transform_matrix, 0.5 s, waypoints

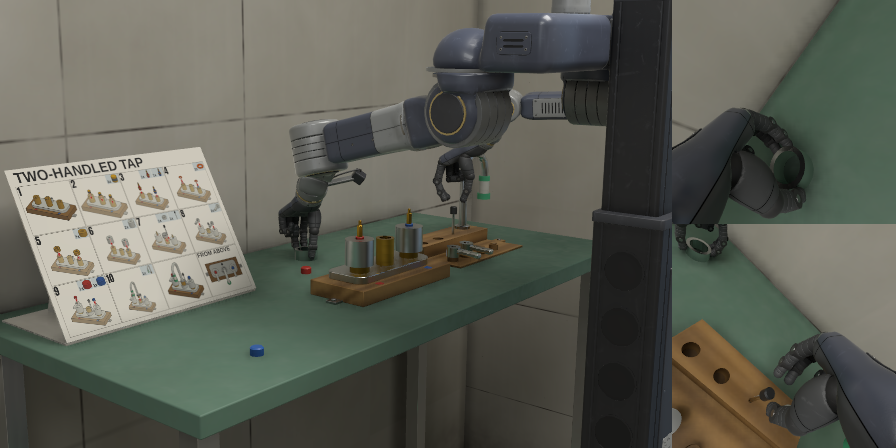R 483 -357 121, 0 0 -100, 98 19 0, 28, tips 15 25 125, 24 68 126, 6 68 125, -10 40 66, -21 39 59. L 667 -57 20, 0 0 -100, -91 41 0, 45, tips 15 -14 125, 24 -75 125, 7 -75 125, -10 -40 66, -21 -39 60. Base. Camera -678 1372 487, 65 -74 -20, -75 -66 0
right matrix: -0.186 0.982 -0.002 0.483 0.982 0.186 -0.001 -0.357 -0.001 -0.002 -1.000 0.121; gripper: 0.028; thumb: 0.015 0.025 0.125; index: 0.024 0.068 0.126; middle: 0.006 0.068 0.125; ring: -0.010 0.040 0.066; little: -0.021 0.039 0.059
left matrix: -0.414 -0.910 0.004 0.667 -0.910 0.414 0.004 -0.057 -0.006 -0.002 -1.000 0.020; gripper: 0.045; thumb: 0.015 -0.014 0.125; index: 0.024 -0.075 0.125; middle: 0.007 -0.075 0.125; ring: -0.010 -0.040 0.066; little: -0.021 -0.039 0.060
base: 0.000 0.000 0.000

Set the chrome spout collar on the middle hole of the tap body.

right matrix: -0.186 0.982 -0.002 0.483 0.982 0.186 -0.002 -0.357 -0.001 -0.002 -1.000 0.121; gripper: 0.029; thumb: 0.015 0.025 0.124; index: 0.024 0.068 0.125
left matrix: -0.439 -0.899 0.004 0.642 -0.899 0.439 0.005 -0.052 -0.006 -0.001 -1.000 0.056; gripper: 0.028; thumb: 0.017 -0.038 0.120; index: 0.023 -0.062 0.123; middle: 0.006 -0.063 0.122; ring: -0.010 -0.040 0.061; little: -0.020 -0.040 0.055
